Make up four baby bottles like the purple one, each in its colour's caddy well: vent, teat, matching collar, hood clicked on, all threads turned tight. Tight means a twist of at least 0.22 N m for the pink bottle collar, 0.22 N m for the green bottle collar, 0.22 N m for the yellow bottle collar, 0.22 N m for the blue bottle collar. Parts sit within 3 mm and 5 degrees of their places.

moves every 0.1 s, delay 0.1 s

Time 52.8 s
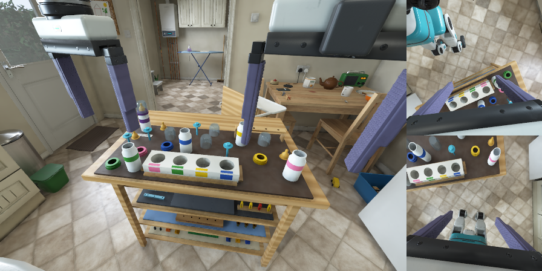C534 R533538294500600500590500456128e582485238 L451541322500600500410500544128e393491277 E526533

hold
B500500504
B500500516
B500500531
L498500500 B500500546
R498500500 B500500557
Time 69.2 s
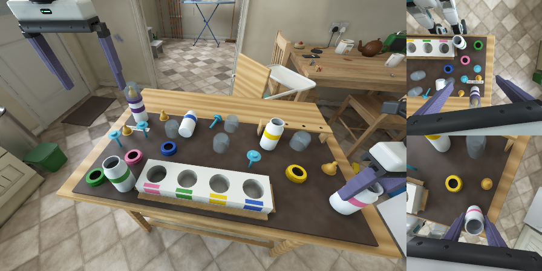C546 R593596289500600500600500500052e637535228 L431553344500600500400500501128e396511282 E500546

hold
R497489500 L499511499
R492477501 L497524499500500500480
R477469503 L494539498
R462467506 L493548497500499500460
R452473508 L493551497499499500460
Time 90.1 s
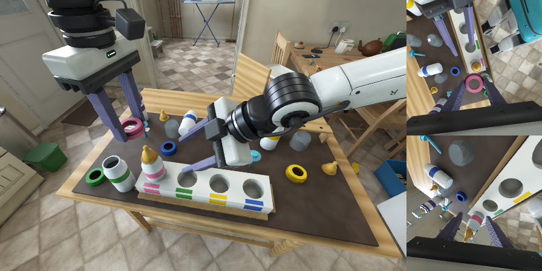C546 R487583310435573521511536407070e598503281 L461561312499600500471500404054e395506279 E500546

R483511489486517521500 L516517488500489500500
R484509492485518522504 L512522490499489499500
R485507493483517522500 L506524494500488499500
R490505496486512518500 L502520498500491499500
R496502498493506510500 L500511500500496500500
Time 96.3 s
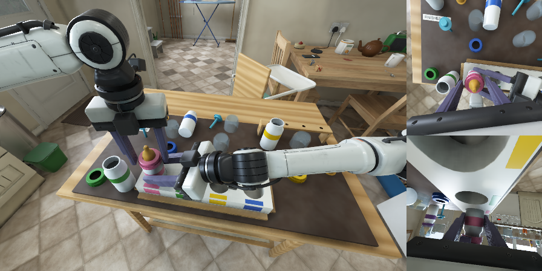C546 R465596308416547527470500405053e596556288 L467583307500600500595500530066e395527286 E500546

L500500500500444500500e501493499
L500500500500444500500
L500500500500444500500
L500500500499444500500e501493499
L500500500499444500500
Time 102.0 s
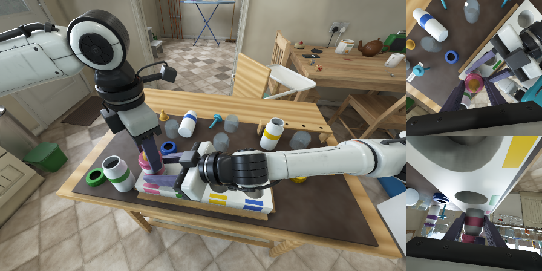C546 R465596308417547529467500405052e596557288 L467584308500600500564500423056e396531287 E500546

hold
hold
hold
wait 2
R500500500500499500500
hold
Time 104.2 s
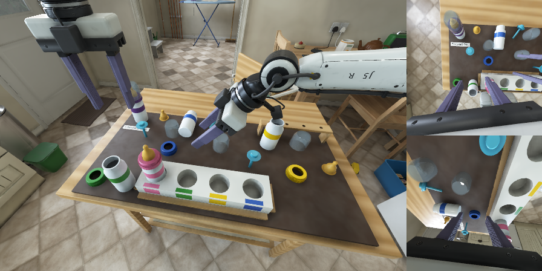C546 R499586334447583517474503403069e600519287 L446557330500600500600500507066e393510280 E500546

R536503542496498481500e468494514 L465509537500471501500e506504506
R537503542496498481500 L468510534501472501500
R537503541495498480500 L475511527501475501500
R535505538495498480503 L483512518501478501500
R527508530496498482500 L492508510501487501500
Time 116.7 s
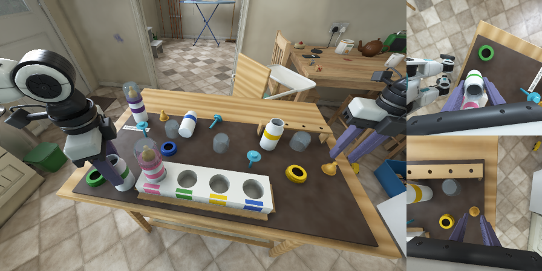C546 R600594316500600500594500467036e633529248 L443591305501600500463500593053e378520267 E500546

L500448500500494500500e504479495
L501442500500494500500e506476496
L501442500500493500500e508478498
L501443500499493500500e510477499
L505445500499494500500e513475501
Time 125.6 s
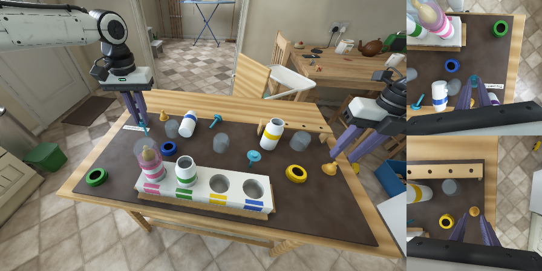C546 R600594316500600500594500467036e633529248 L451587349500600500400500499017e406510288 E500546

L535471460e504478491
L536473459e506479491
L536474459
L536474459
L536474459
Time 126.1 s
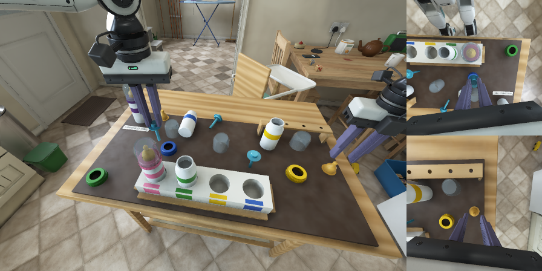C546 R600594316500600500594500467036e633529248 L471570325500600500400500499017e410496282 E500546

L535477460e517480493
L532481463e517481493
L526488470
L519495479
L510500489
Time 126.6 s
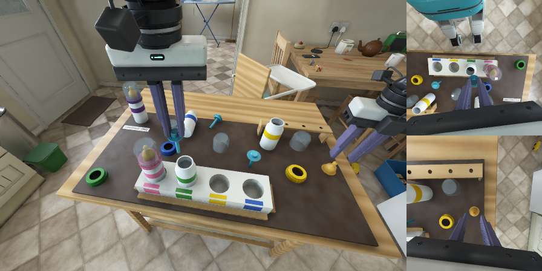C546 R600594316500600500594500467036e633529249 L487560306500600500400500499017e417488280 E500546

L503501497
hold
L500500500
hold
hold
R501510500 L500510500
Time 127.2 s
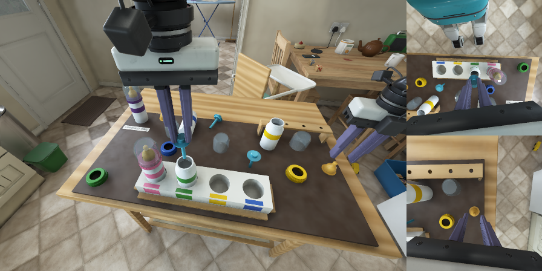C546 R600594316500600500594500467036e633529248 L489560304500600499400500499017e418488280 E500546

R501520500500501500500 L500521500501500501500
R500521499 L500531501
R500515500500500500464 L500534500e502509508
R500509500 L500531500e502508507
R500504500 L500525500e501507506
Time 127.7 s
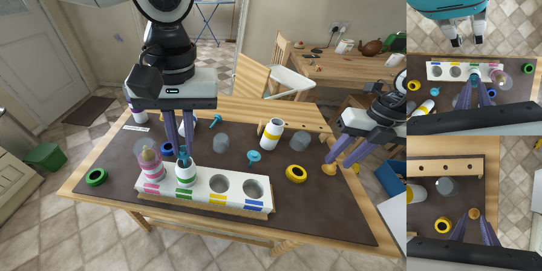C546 R601602316500600500594500466036e633531248 L489574304499600500400499499017e419492283 E500546

L500517500e501506504
L500510500e500503502
L500504500
L500501500
hold
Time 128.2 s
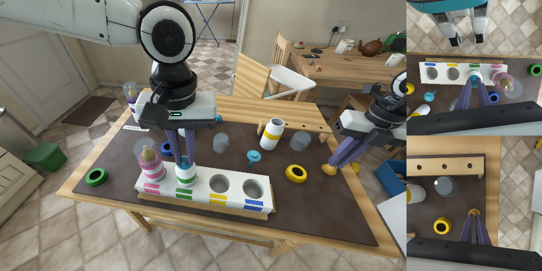C546 R601603316500600500594500466010e633532248 L489580304500600500400500499017e419494285 E500546

hold
hold
hold
L500501500500500500513
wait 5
R496495500 L500493500
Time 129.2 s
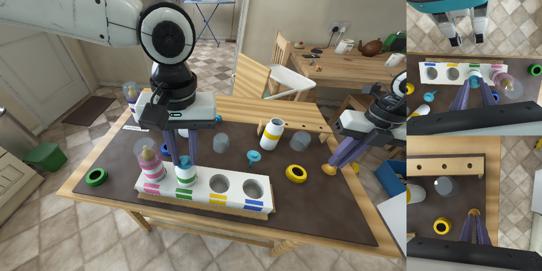C546 R601603316500600500594500466010e633532248 L489581304500600500400500499030e419494285 E500546

R489487499 L499482500500498500500
R477480497 L495469501500495500505
R462476495e493487513 L487457501500493500500e488485484
R452476494e490484519 L475456502500493500509e479486479
R449477494e487484523 L461465503500493500500e469494478
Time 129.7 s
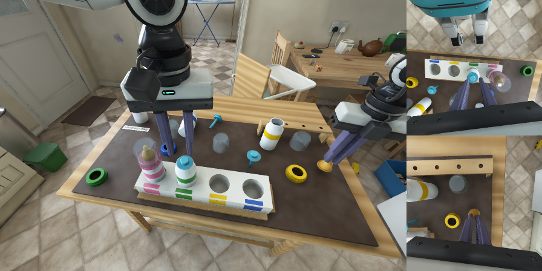C546 R590595315500600500594500466010e631529252 L486568304499600500400500493030e416490280 E500546

R448479494e484485525 L451480503499493500505e462502479
R447480494e481484526 L446493504499493500500e459508479
R447482494e478484528 L444503505500493501504
R447482494500500501500e475482527 L444509504500492501500
R447482494 L445514504500492501505
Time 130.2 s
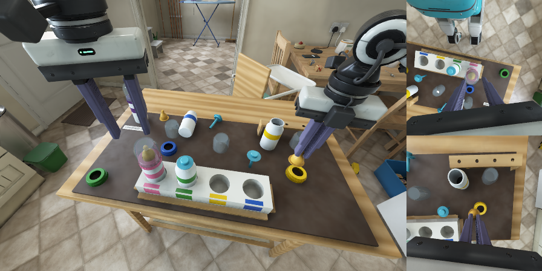C546 R562584312501600500594499466010e622519266 L461558306500600500402501480048e395492268 E500546

R447483494 L446517504500493501500
R447483494 L449522504499493501505
R447482494e462481523 L453529504500493501500
R447482494e459481520 L459537503500493501504
R447483494e457482517 L467544502500493501500
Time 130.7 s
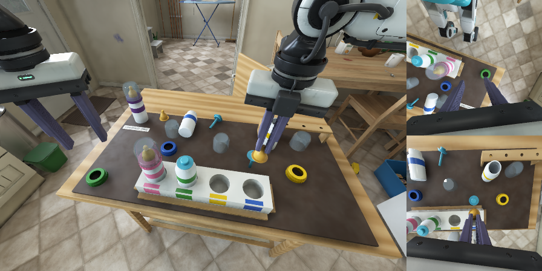C546 R530573308501600500594499466010e598507283 L430572309500600500406500465062e375509256 E500546

R447483494 L476548502500492501505
R447483494 L484549502500492501500e489529498
R448484494 L490543501500493500504e493524500
R450486494 L495534500501494500500
R457491495 L499521500501496500505
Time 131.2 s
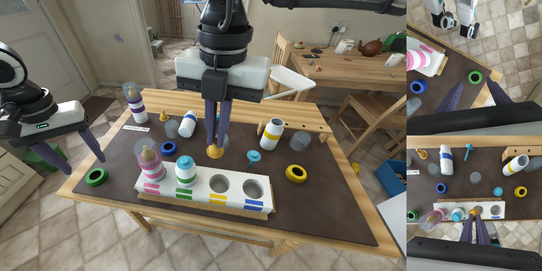C546 R504564305501600500594499466010e577501289 L420594310500600499411499453071e371519254 E500546

R468497496 L500509500
R480501498
R492502500 L501500500
L501500500
R500501500
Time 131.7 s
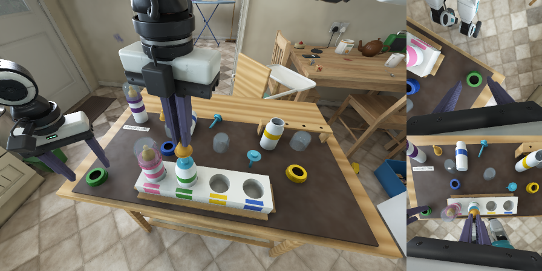C546 R489562304500600500594500466010e563499290 L420600310500600500413500450076e370521255 E500546

hold
hold
hold
hold
R500509500 L499511500500499500500
R500518500 L499521501e500512505
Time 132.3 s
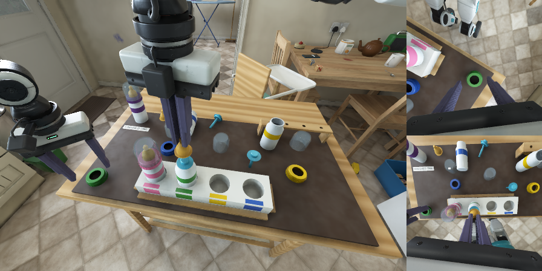C546 R489563304500600500594500466010e563500291 L420600310500600500413500450076e370522255 E500546

R500521500 L499522501
R500519500 L500517501500500500464
R500514500 L500509500
R501509500 L500504500
hold
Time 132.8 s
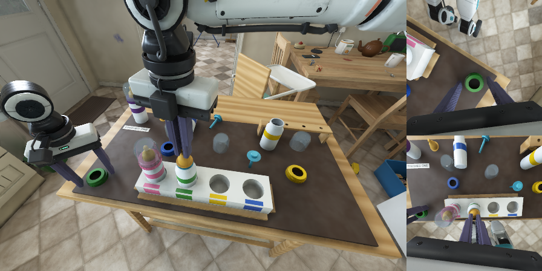C546 R489572304500600500594500466010e563504292 L420609310500600499414499450064e370526257 E500546

R500501500
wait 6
R499501501
hold
hold
R500501500
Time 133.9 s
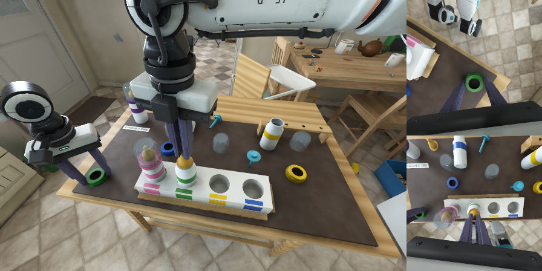C546 R489573304500600500594500466010e563504293 L420609310500600500414500450056e370526256 E500546

hold
R500501500500500500518
hold
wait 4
R500498500500501501500 L500499499500499500500
R499492500500507506500 L500489499500496500500
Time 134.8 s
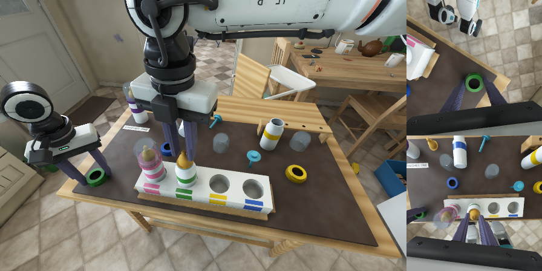C546 R489574304500600500594500466028e564504293 L420609310500600500414500450056e370526256 E500546

R500484500501515512506e525493494 L500475500500494500500
R508477499500522517500e545493489 L501459501500491501500
R517475497498526521512e562498484 L503447500500488501500
R524486496496527523500 L510443499500488500500
R526502496494527524512 L517445498499488500500
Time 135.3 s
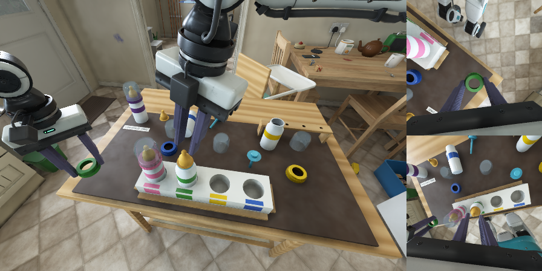C546 R492565303476597504577521439034e583502288 L420593310500600500421500438056e370521254 E500546

R520518498491526524500 L527451498499488500500e515473513
R512529499489525524506 L537457498499488500500e520469517
R505534499487524524500 L544465497500488500500e525470520
R501534499485522525506 L549471496500488500500e529471522
R499532500484520525500 L553478495500488499500e532472522
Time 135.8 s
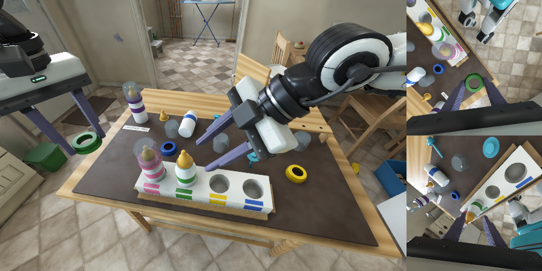C546 R501576302435576511519530407058e618525272 L439566308499600500440500420056e382503264 E500546

R499529500483519525506 L556483496500487499500
R498522500483516522500 L556486496500487499500
R498515501486512519506 L557489495500488499500
R499508501492506511500 L557496495500488499500e544480517
R500503501497502504506 L555504496500488499500e545484515
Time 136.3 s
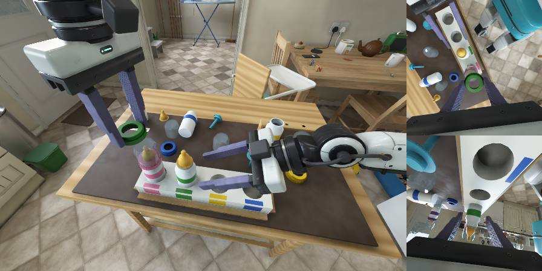C546 R500588302415550515485504401070e626540264 L466558306499600500458499409056e399493273 E500546

L546518497500488499500
R500501500 L536530497500488499500
R500501500500500500500 L521532499501489499500
L508527500501491499500
L501516500500495499500
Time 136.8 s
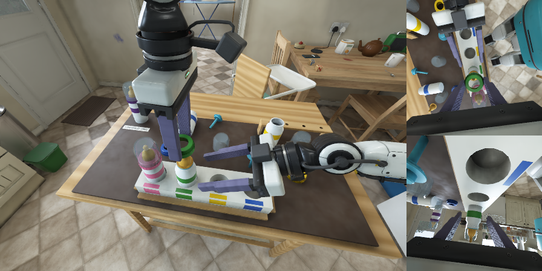C546 R500589302413547515483500401076e626542263 L489568304499600499479499402055e419489281 E500546

L499506500
L500502500
L500501500
hold
L499500500500499500500
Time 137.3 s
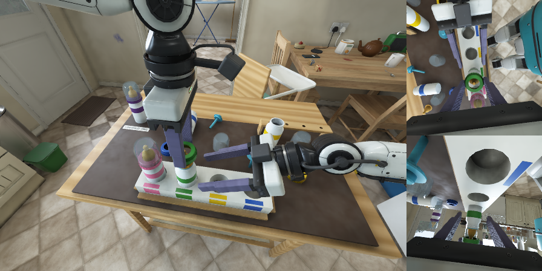C546 R500589302413547515483500401076e626542263 L489572304500600499484499401055e419491282 E500546

hold
L500500500
hold
hold
R490504501 L500514501
R479509503e484495524 L500526501e502506506
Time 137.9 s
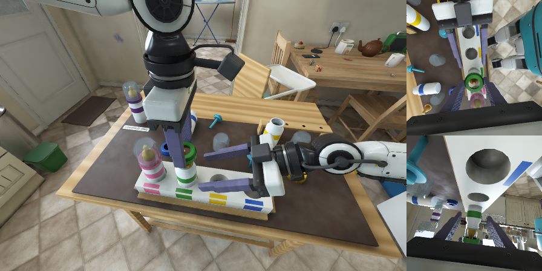C546 R499590302413547515483500401076e625542265 L489575304500600499485499401055e419492283 E500546

R474512504e479494529 L499525501
R476512503e480499525 L499516500
R482510503e484503518 L500508499
R488507502 L501502500501500500500
R494504502 L500502500
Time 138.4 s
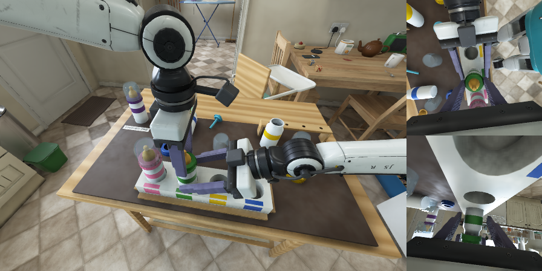C546 R487596304413547515483500401076e616542276 L489582304500600500485500401055e420493284 E500546

hold
hold
hold
R500500500499500500473 L500502500500524500500
L500502500500548500500
L500502500500557500500e494516508
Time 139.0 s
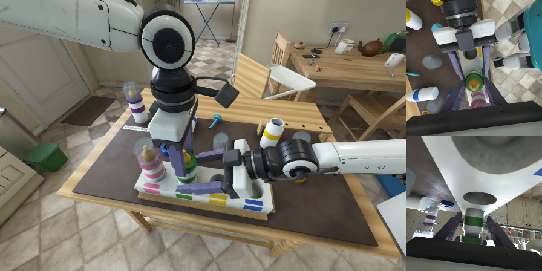C546 R487596304413547515483500401076e615543277 L489582304500600500471500404055e419495285 E500546

L500502500500558500500
L500502500500558500500
L499502500500558500500e496515507
L499502500500558500500
L500502500500558500500e498512505
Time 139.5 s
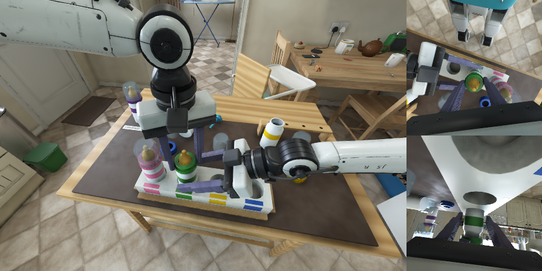C546 R487596304413547515483500401052e615542277 L489582304501600500400501490055e416505290 E500546

L500502500500558501500
L499502500500558501500
R500500500500500500496 L499502500500558500500
L499502500500558500500e498512504
L499502500500558500500
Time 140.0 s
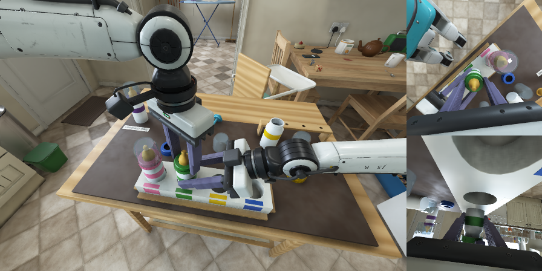C546 R487596304413547515483500401052e615542277 L490582304500600500436500577055e415510292 E500546

L499502500500558500500
L499502500500558500500e499510503
L498502500500558500500
L499502500500558500500
L498502500500558500500e500511503
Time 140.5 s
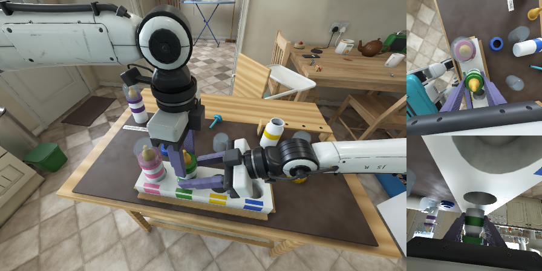C546 R487596304413547515483500401052e615542277 L490582304501600500547500588055e415517294 E500546

L499502500501558500500
L498502500501558500500e500509502
L499502501500558500500
L499502501500558500500e501508502
L499502501501558500500
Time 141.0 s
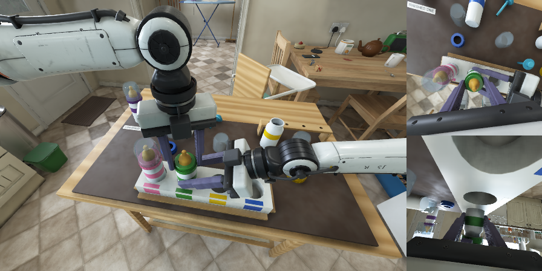C546 R487596304413547515483499401052e615542277 L489582304500600500600500500055e415522295 E500546

L499502501501558500500
L499502501500558500500e499507501
L499502501500554500511
L499502501500534500500
hold
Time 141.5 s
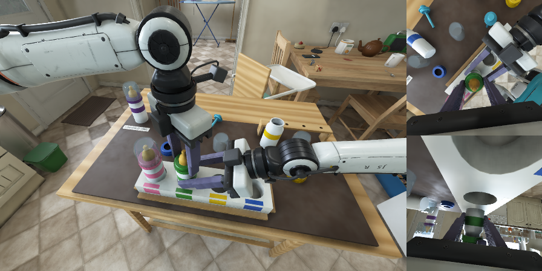C546 R487595304413547515483499401052e615542277 L489582304500600500558500419055e415525296 E500546

L499502500500502500500
hold
hold
L500500500500496500500
L500500500500477501500
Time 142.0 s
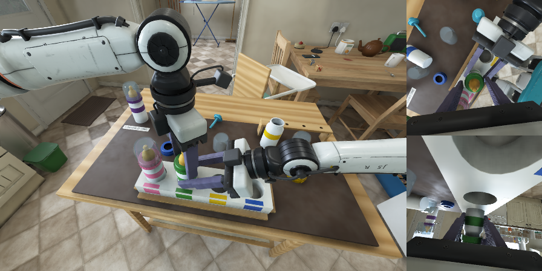C546 R487595304413547515483500401052e616542276 L489583304500600500550500413066e415526296 E500546

L500500500500455501500
L500499500500445500500e499491498
L500500500500443500500
L500500500500443500500
L500500500500443500500e499491498
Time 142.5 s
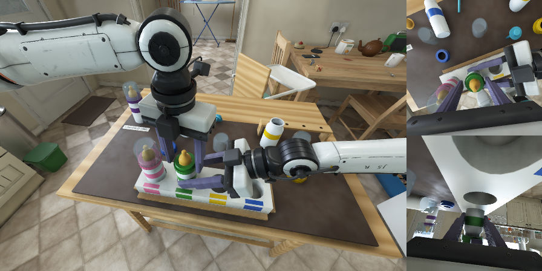C546 R487595304413547515483500401052e616542277 L489583304500600500599500483066e415522296 E500546

L500500500500444500500
L501500500500444500500
L500500500500443500500e500490497
L500500501500443500500
L500499500500443500500
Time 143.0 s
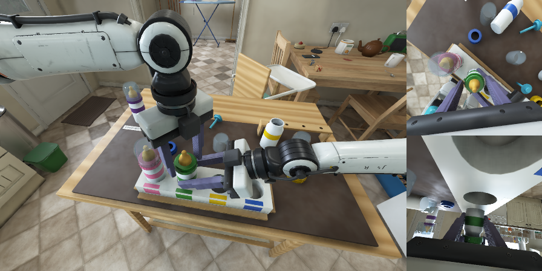C546 R487595304413547515483499401052e615542276 L489583304500600500562500578066e414517294 E500546

L500500501500443500500e501489497
L500500500499444500500
L500500500499443500500
L500500500500443500500e503489497
L500500500500444500500
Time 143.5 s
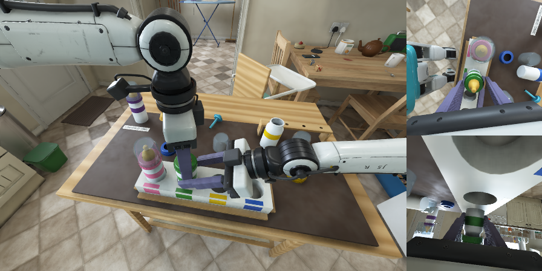C546 R487595304413547515483500401052e616542276 L489583304500600500471500596066e415513293 E500546

L500500500500444500500e502487496
L500500501500443500500
L500500500500443500500e503487495
L500500500499443500500
L500499500499443500500e503486494
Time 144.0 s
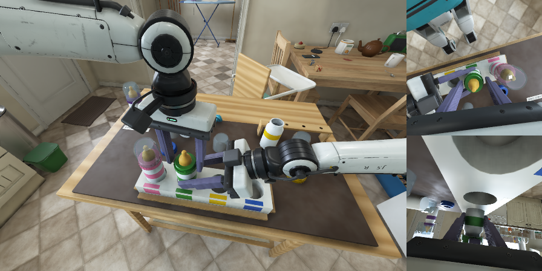C546 R487596304413547515483500401052e615542276 L489583304500600501402500521066e416506291 E500546

L500500500500443500500
L500500499500444500500
L499500499500448500474e503487494
L500500500500467500500
L500500500500488500500
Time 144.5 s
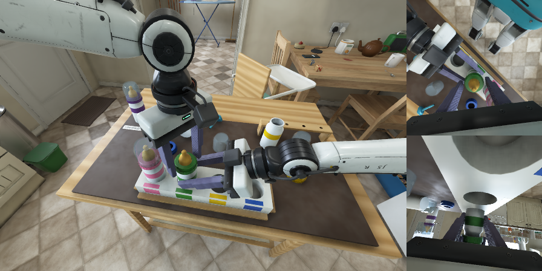C546 R487596304413547515483500401052e616542276 L489583304500600500433500426066e418499287 E500546

hold
hold
hold
hold
hold
L500500500500524500500
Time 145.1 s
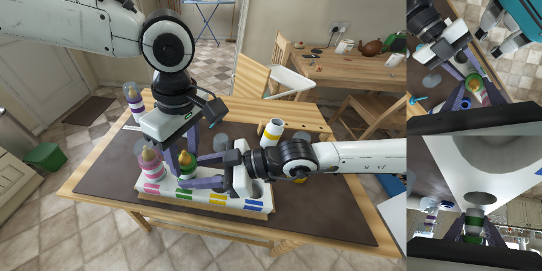C546 R487596304413547515483500401052e615542277 L489583304500600500441500419056e418498287 E500546

L500500500500548500500e496512505
L500500500500556500500
L500500500500556500500
L500500500500557500500e496512505
L500500500500557500500
